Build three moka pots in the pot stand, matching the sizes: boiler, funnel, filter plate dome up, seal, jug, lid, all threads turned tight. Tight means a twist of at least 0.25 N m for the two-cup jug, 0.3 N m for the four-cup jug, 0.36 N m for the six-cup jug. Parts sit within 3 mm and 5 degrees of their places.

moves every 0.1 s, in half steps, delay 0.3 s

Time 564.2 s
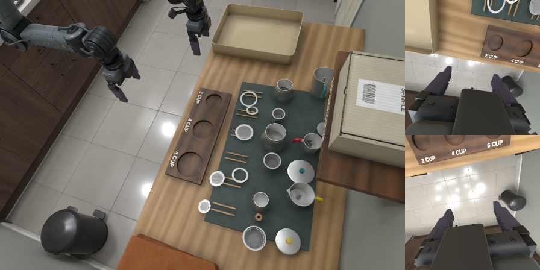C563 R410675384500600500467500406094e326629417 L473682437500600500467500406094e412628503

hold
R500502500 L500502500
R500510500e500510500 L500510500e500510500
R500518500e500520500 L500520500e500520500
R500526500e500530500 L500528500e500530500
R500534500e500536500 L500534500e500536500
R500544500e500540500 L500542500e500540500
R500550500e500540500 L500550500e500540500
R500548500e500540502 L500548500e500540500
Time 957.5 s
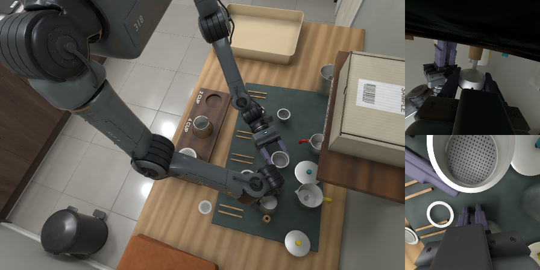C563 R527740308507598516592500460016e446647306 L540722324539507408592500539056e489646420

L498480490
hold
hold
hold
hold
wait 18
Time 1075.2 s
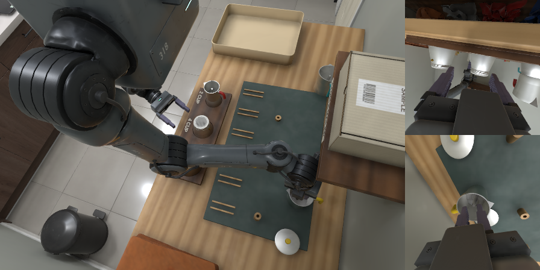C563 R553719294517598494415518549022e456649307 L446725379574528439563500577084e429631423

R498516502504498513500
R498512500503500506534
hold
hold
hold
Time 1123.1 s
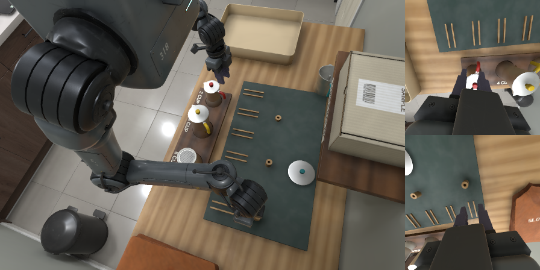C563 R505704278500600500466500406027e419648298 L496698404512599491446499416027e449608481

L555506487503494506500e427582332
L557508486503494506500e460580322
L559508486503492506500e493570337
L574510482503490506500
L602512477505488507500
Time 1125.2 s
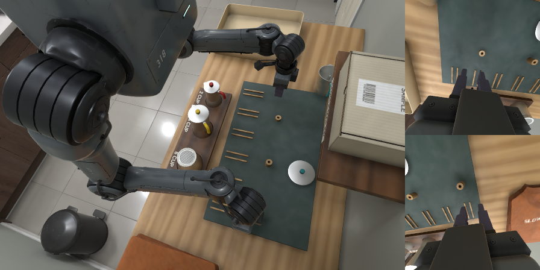C563 R503704271500600500466500406027e418648292 L544704386500600500466500406027e459648407

hold
hold
hold
hold
L513502508500502500495
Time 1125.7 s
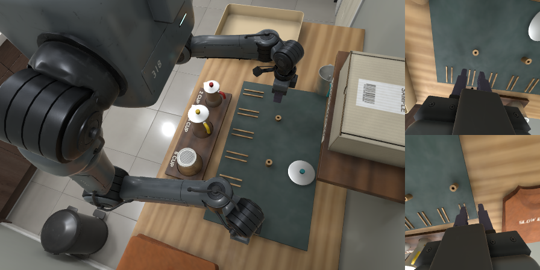C563 R502704267500600501466501406027e417648287 L543704382500600500466500406027e458648403

L534504519498504500500
L561506536496506501500
L581510549496510503500
L594512555496512503500
L601510558494512501500
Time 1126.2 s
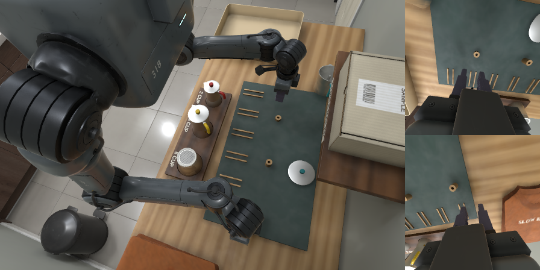C563 R502704267500600500466500406027e417648287 L547704384500600499465499406027e461648401

L599510560494512501500
L599510558496512501500
L601510560496510499500
L599512558494510499500
L595514557496512501500
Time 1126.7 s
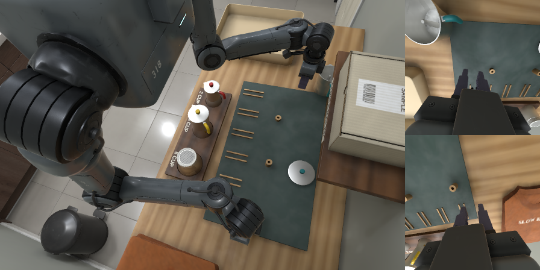C563 R502704267500600500466500406027e417648287 L572708399497600494455493411022e487650396

L588514552496510501500
L563518538496506499500
L534522521498504498500
L509516507
L502504502
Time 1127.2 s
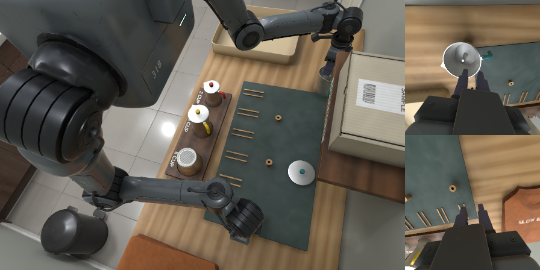C563 R502704267500600500466501406027e417648287 L599711414495599489446488416022e516643409

hold
hold
hold
hold
hold
L502506498500500502500
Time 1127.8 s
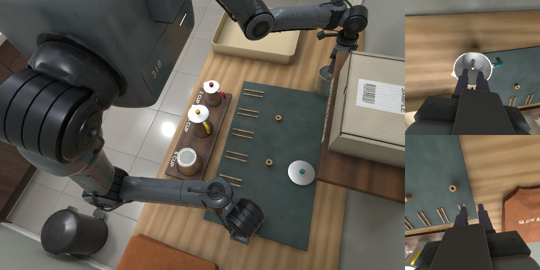C563 R502704267500600500466500406027e417648287 L603714417496599488445488418022e521640413

L501510496498500502500
L502510498
L498514498
L497518496
L499522496
L500524498
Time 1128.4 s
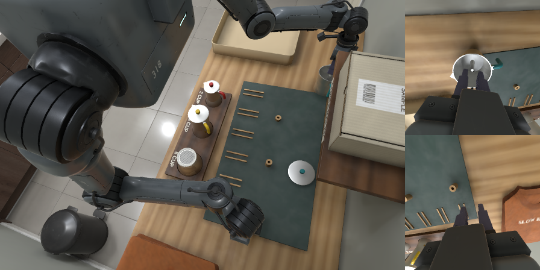C563 R502704267500600500466500406027e417648287 L603716417495599488445487418022e522639413

L498524498
L498518498
L500510498500500500540
L502504500500500500540
L500502500500500500540
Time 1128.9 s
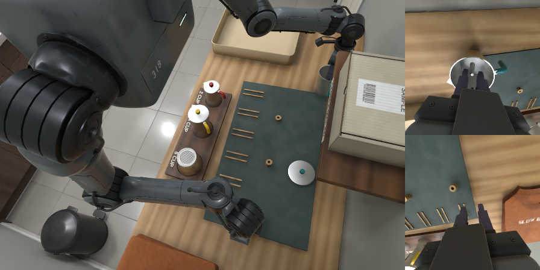C563 R502704267500600500466500406027e417648287 L603722416494599488445487418022e523638415

L500500500500500500540
L500500500500500500529
hold
hold
hold
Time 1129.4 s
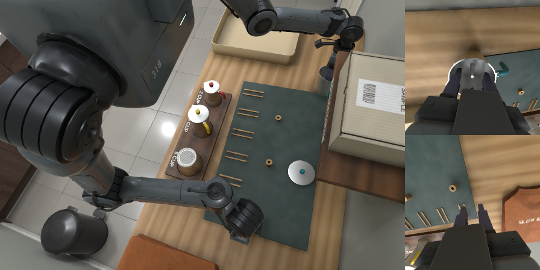C563 R502704267500600500466500406027e417648287 L603723416494599488445487418057e524638415

hold
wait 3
L491482493500498500500
L477466484502492502500
L447462464502480502500
L418464447503468504500
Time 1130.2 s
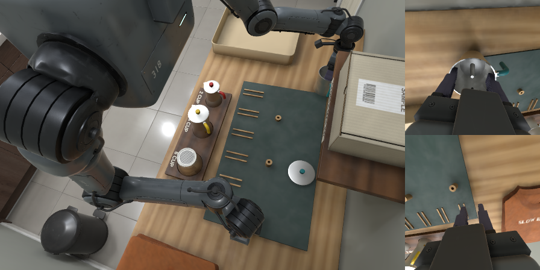C563 R502704267500600500466500406027e417648287 L603723416494599488445487418068e524638415

L396472434505462503500
L393478431505460503500
L393480431505458503500
L395482430503458504500
L393482431503460504500
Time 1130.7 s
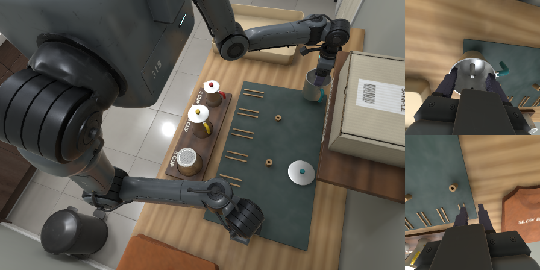C563 R502704267500600500466500406027e417648287 L583714403496599490468489406068e502648402

L395482430505460503500
L395480430505460503500
L395480430503460504500
L395482430502460502500
L395482430502460502500
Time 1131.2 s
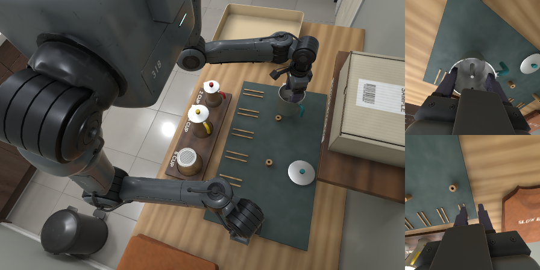C563 R502704267500600500466500406027e417648287 L553708384497600493508493401068e469650396

L395482432502460502500e461482582
L395482430502458502500e489484591
L395482430502458502500e522490598
L395482430502460502500
L393482431502460502500
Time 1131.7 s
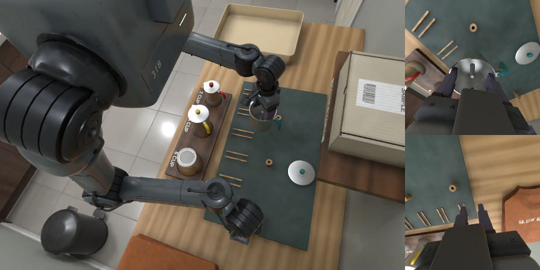C563 R502704267500600500466500406027e417648287 L521702362498600494549496413068e450644419

L393482433502458502500
L392484437504456501500
L392484439504456501500
L391486443504454499500
L393486453504454499500
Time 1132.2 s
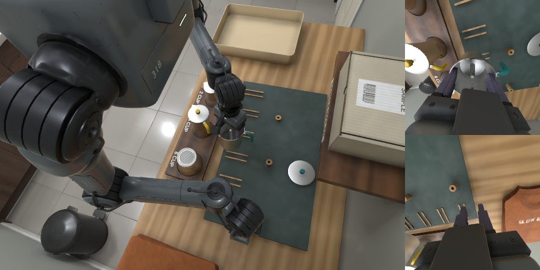C563 R502704267500600500466500406027e417648287 L494698345498600496577499436068e466644434

L409492475502458500500e552510449
L428498494502464500500e556504456
L440500504504466499500e569500440
L450508506502470498500e566498432
L463518510502478498500e543498444
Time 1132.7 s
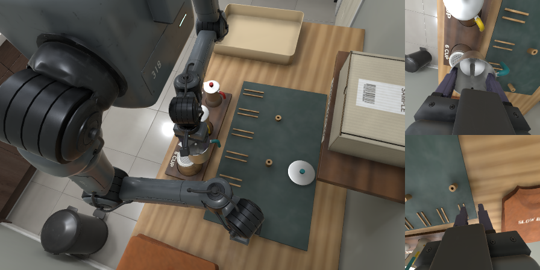C563 R502704267500600500466500406027e417648287 L465694334499600498596501473068e486649422

L480518512502488500500e519498466
Le506498487
L500500500500498500500
L502500500
hold
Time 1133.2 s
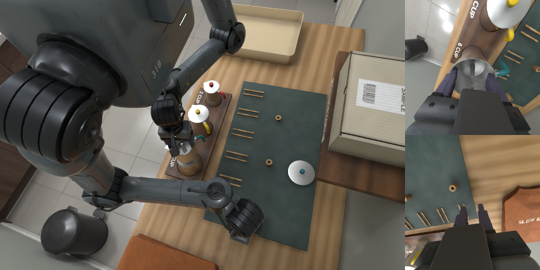C563 R502704267500600500466500406027e417648287 L454697336500600500600500494068e499648409

hold
hold
L500504488
L500508478
L499510482e491504483
L499512494
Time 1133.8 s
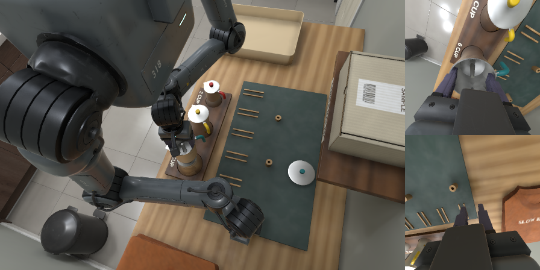C563 R502704267500600500466500406027e417648287 L454697336500600500600500494068e499648409

L502514500
L500514502
L500510502
L500508500
hold
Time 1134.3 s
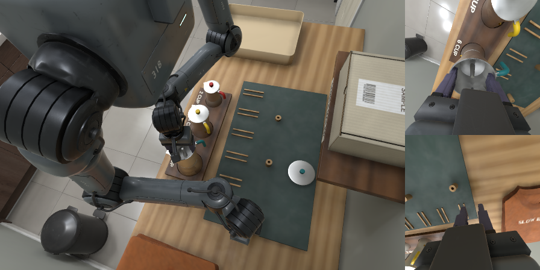C563 R502704267500600500466501406027e417648287 L454701333500600500600500494068e495649407

hold
hold
R511502514499488492540 L500504500
R521502531499470484540 L500508500500506498500e501500492
R531504554495448472540 L500506502500528498500e501500492
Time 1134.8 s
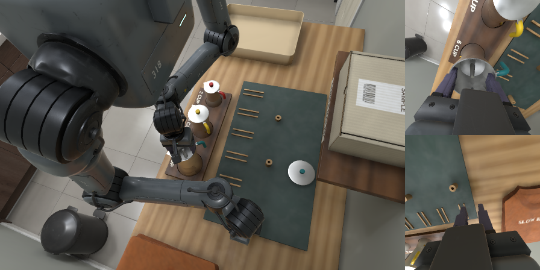C563 R502704267500600500466500406027e417648287 L454702333500600500600500494068e494650408

R541504566489432461540 L502504500502556500500
R540502572481420457540 L502504502500582498500
R535498563472414456540e444464564 L502506502500602498500
R521492551464414457540e423472490 L502506500500608498500
R507490539459414458527e415476443 L502506500500610498500
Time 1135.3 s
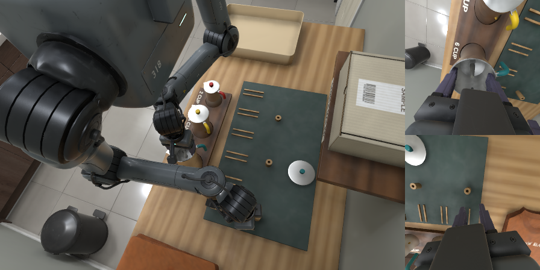C563 R509705277520598500502500400038e413645306 L454703332500600500596500473068e493650407

R489486528453414463500e415472419 L502506502500612498500
R471482511446418466500e417464404 L502506502500612498500
R451478488440422471500e416452396 L502506502500610500500
R432476471437424476500e417436392 L502506502500612500500
R414476458436428478500e416414398 L502506500498612498500
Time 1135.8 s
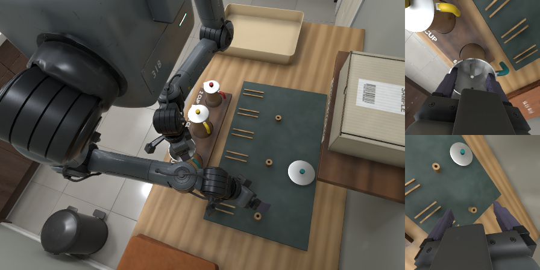C563 R513703290555583500566456438094e394638302 L454703332500600500528500404068e490650414

R397478456434434479500 L502506500498610500500
R387484464438442478500 L502506500500610500500
R384490475445454477500 L500506502498608500500
R399498489460468480500e469422450 L502506502498592500500
R416504498471480485500e503450418 L500506500500574500500
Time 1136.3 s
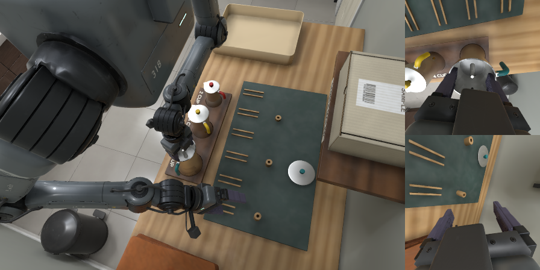C563 R489696281575566500562430534094e368611272 L454703332500600500424500435068e484649418

R427504498477486486500e521468409 L502506500500568500500
R414508504479488483500e518480440 L502506502498578500500
R392514512478488479500e507494481 L502506502500596500500
R380520522480490479500e499508508 L500506502500606500500
R379522528484494478500e500528526 L502506502500610500500
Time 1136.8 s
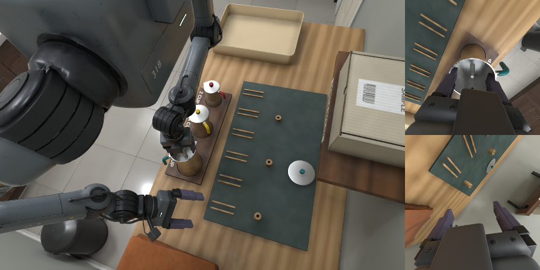C563 R466696279584554501540437567094e367598256 L454703332500600500400500502068e481650418

R387528541484494478500e502552550 L500506502500612500500
R398532558478492479500e498566585 L500506502500612500500
R424538582470490481500e501568615 L502506502500610500500
R455544605463490484500 L502506502500610500500
R495546616460490490500 L502506502500612500500
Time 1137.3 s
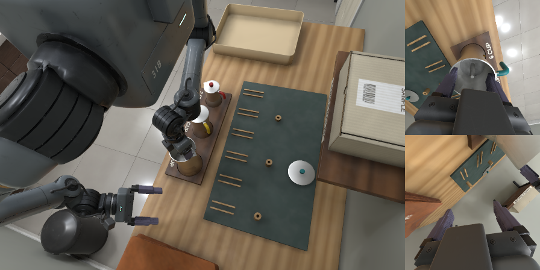C563 R434701285593537501521445581094e368602258 L454704332500600500446500584068e475650417

R530544617459490497500 L502506502500612500500
R550538607459490499500 L502506502502610500500
R559534600462490502500 L502506502500610500500e492500491
R556526580468492505500 L502506502500612500500e508500499
R544518556478494504500 L502506502502612500500e510502500
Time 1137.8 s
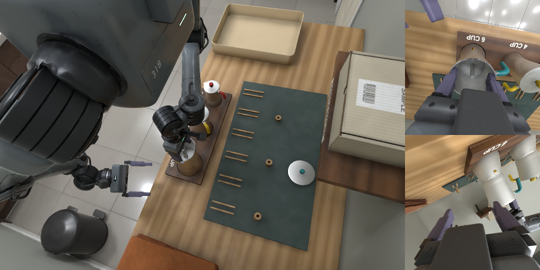C563 R425712313597525501506475597094e373620289 L454704332500600500546500589068e467649413

R523512531488496502500 L502506502500610500500e510502500
R510506511 L502506502500610500500e508502501
L502506500500600500500
L502506502500582500488e501502496
L502506502500552498500
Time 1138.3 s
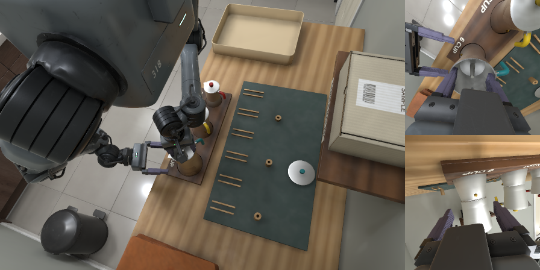C563 R438718332596527501499500600094e382629301 L454704333500600500600500505068e466649412

L502506502500522500500
hold
hold
hold
hold
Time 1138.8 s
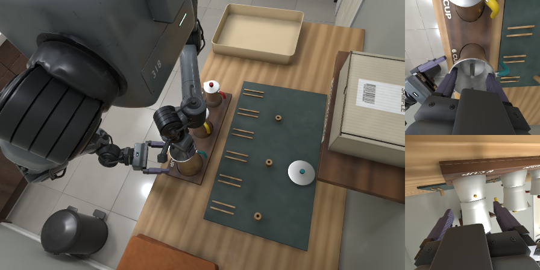C563 R438718332596527501499500600094e382629301 L454704332500600500584500446068e465649412

hold
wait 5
L500496500500470500500
L500494500500438500500
L500496500500412500500
L500498500500394500500
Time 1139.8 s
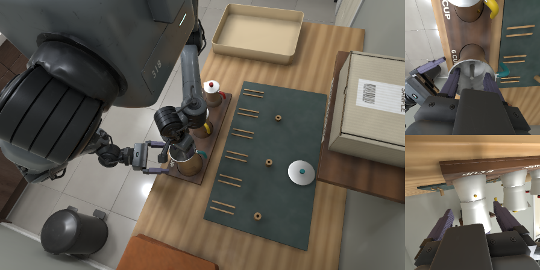C563 R438718332596528501499500600094e382629300 L454704333500600500588500453056e466649412

L500500500500386500500
L500500500500384500500
L500500500500384500500
L500502500500386500500
L500500500500386500500
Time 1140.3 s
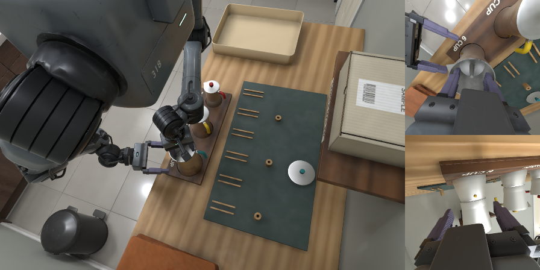C563 R438718332596527501499500600094e382629300 L454704333500600500593500538056e471649415

L500500500500384500500
L500500500500384500500
L500500500500386500500
L500500500500386500500
L500500500500384500500
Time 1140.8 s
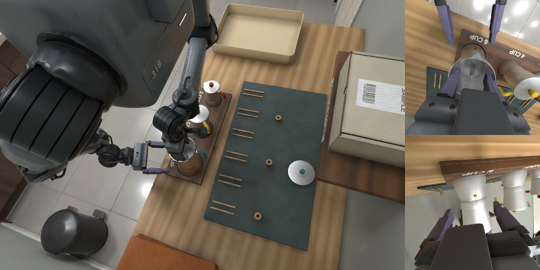C563 R438718332596527501499500600094e382629300 L454704333499600500508500600056e477650418

L500500498500384500500
L500500498500386500500
L500500500500386500500
L500500500500384500500
L500500500500384500500e523502482
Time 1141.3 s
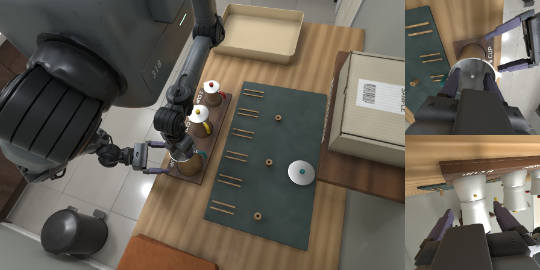C563 R438718332596527501499500600094e382629300 L454704332499600500409500542056e484649418

L500500500500384500500
L500500500500386500500
R498500500 L500500500500386500500
L500500500500384500500
L500500500500384500500
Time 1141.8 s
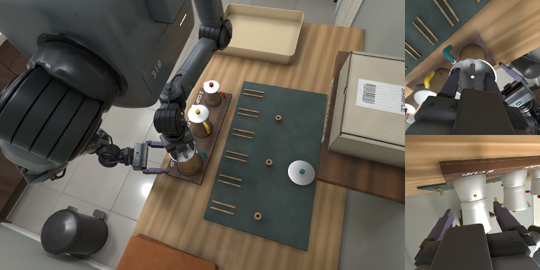C563 R438718332596527501499500600094e382629300 L454704333500600499422499438056e490650414

L500500500500386500500
L500500500500386500500
L500500500500384500500
L502500500500384500500
L500500500500386500500
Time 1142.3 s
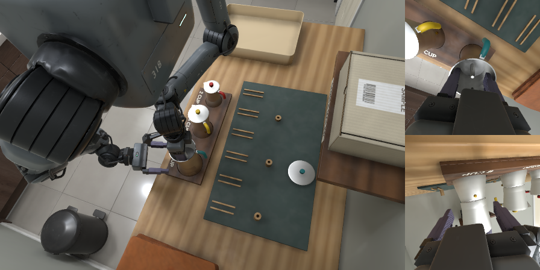C563 R437718332596527501499500600094e382629300 L454704333500600499509499400056e493650408

L500500500500388500500e505498483
L500500500500404500500e498500498
L500500502500426500515
L500500500500460500500
L500500498500488500500
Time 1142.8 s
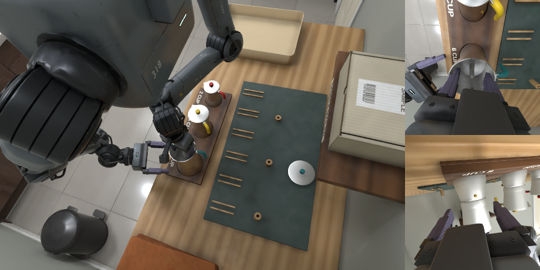C563 R437718332596528501499500600094e382629301 L454704333501600500595499468056e496649401

hold
hold
hold
hold
hold
hold
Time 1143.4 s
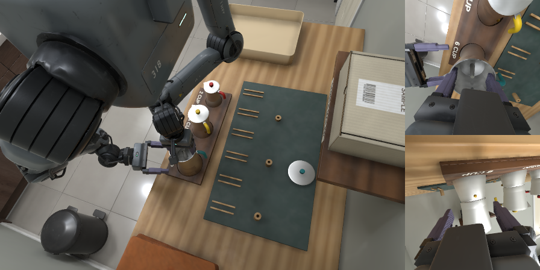C563 R437718332596527501499500600094e382629301 L454704333501600500599499485068e497649400

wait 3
L502502498500528500500
L502504498500560500500
L502504500500588500500
L502506500500606500500
L500506500500614500500
L500506500500616500500
L502506500500616500500
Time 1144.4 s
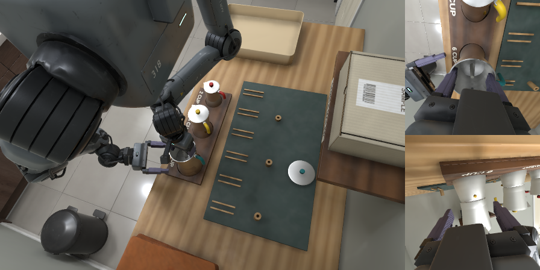C563 R437718332596528501499500600094e382629301 L454704332501600500585499448068e495649404

L502504498502614500500
L500504498502616500500
L500506500500616500500
L500506502500614500500
L500506500500616500500
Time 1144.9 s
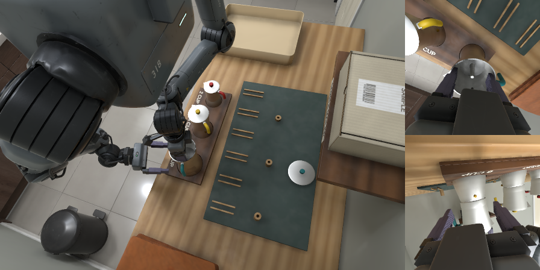C563 R437718332596528501499500600094e382629301 L454704332500600499494499400068e491650412

L500504500500616500500
L500504500500614498500
L500504500500616498500
R504500499 L502506500500616500500
R514506500 L502504500500616498500
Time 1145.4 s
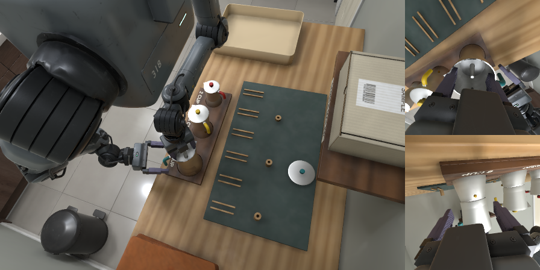C563 R437718332596527501499500600094e382629301 L454704332499600499405499470068e485649418

R526512500 L500504500500614498500
R541516501 L502506500500616500500
R549520500 L502506500500616498500
R553522499 L502504500500614498500
R551520500 L502504500500614500500
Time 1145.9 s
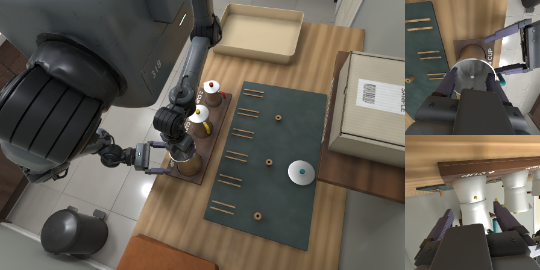C563 R440720332596527501499500600094e383630300 L454704332499600500422499563068e480650419

R543518501 L502506500498616500500
R533514501 L502506500498616500500
R518508499 L502506500500616500500
L502506500498612500500
L502506500498594500500
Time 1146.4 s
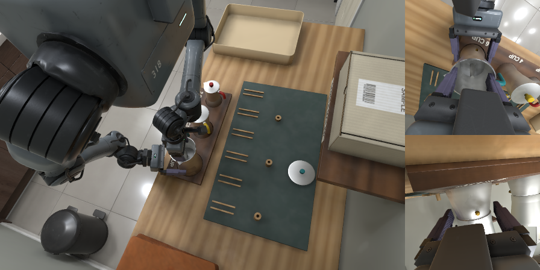C563 R454726333596527501499500600094e391636300 L454704332499600501531499595068e472650415

R500500500500500500483 L502504500498574500500
L502504500498542500500
hold
hold
hold
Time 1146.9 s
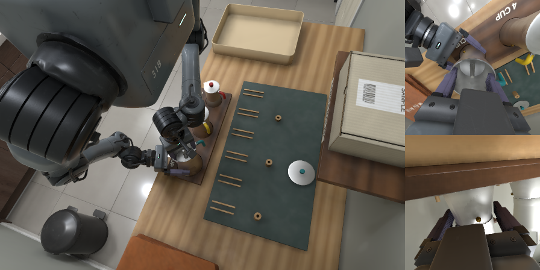C563 R456726332596527501499500600094e392636300 L454704333500600501591499542068e467649413

hold
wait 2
L502504498500530500500
L502504498500562500500e501502496
L502504500498588500500e510502500
L502504500498604500500e510502500
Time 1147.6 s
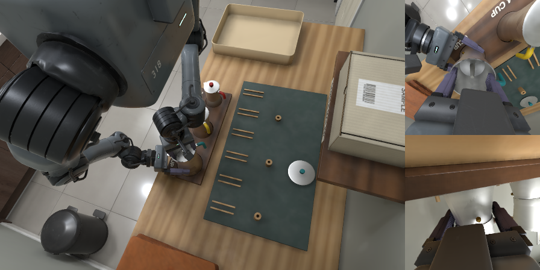C563 R456726332596528501499500600088e392636300 L454704333500600501594499534068e467649412

L502504500500598500500e506500497
L502504498500578500500e506502499
R494508499501492504500 L502504500500548500500
hold
hold
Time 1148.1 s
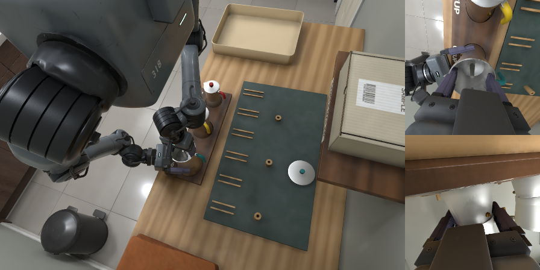C563 R456725332597526498502500600086e392636302 L454705332501600500589500454067e467649412

hold
R498508498500494502510 L500504498500508500490
L500504498500508500490
L500504498498506500490
hold
hold
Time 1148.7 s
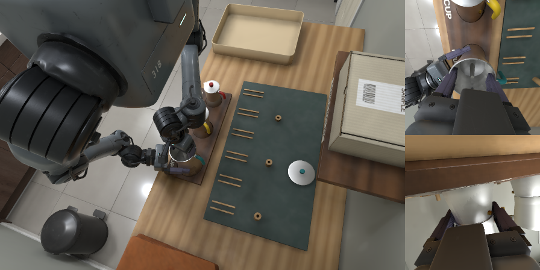C563 R456725333596526499501500600088e391636301 L454705333501600500585500447068e466649412

R500500502500498502500
L500500502
hold
L500500500
hold
